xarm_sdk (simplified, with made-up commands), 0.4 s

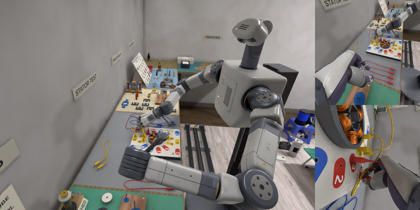R 566 -193 49, 60 -44 -67, 64 77 7, 0, tips 13 37 124, 16 59 126, 7 45 63, -10 43 56, -22 42 51. L 526 294 227, -43 -25 -87, -51 86 0, 8, tips 15 -30 125, 15 -63 125, 6 -43 74, -10 -40 66, -22 -39 60. Base. Camera 550 777 744, -9 -87 -48, -100 9 3
right.set_servo_cartesian([566.4, -193.0, 48.5, 174.1, 47.8, 136.0])
right.set_gripper_position(0)
right.move_thumb(13.5, 37.4, 124.3)
right.move_index(15.6, 58.8, 125.9)
right.move_middle(6.6, 45.1, 62.7)
right.move_ring(-9.9, 43.2, 56.1)
right.move_little(-21.7, 41.8, 50.9)
left.set_servo_cartesian([526.3, 294.5, 227.3, -179.8, -29.9, -149.8])
left.set_gripper_position(70)
left.move_thumb(14.7, -30.3, 124.7)
left.move_index(15.2, -62.9, 125.4)
left.move_middle(6.5, -43.5, 74.1)
left.move_ring(-9.8, -40.2, 66.1)
left.move_little(-21.6, -39.2, 59.7)
base.move(0.0, 0.0, 0.0)

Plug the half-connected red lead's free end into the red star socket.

right.set_servo_cartesian([569.2, -194.9, 52.2, 177.0, 45.9, 138.1])
right.move_thumb(15.5, 37.4, 123.4)
right.move_index(16.6, 56.8, 123.9)
right.move_middle(6.6, 44.1, 69.7)
right.move_ring(-9.9, 42.2, 61.1)
right.move_little(-20.7, 39.8, 55.9)
left.set_servo_cartesian([526.8, 294.1, 227.3, -179.8, -29.9, -149.7])
left.set_gripper_position(73)
left.move_thumb(15.4, -30.2, 124.9)
left.move_index(15.2, -63.9, 125.7)
left.move_middle(6.4, -43.5, 74.5)
left.move_ring(-9.9, -40.7, 65.7)
left.move_little(-20.9, -39.2, 59.5)
base.move(0.0, -0.1, 0.0)
